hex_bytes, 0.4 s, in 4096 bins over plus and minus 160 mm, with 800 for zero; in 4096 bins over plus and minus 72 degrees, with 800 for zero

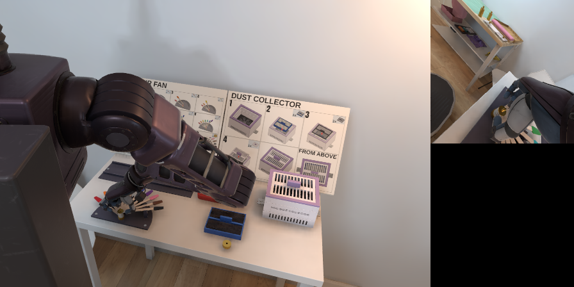R -251 689 665, -2 100 -2, -100 -2 7, 23, tips 13 14 91, 13 64 92, 6 37 61, -8 34 54, -17 32 49. Base. Camera 722, 3 55 84, 100 -5 0

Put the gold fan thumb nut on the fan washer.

80D7BE765800800800B3680080080080080080080080080080B7FA8117FD80C809800800800
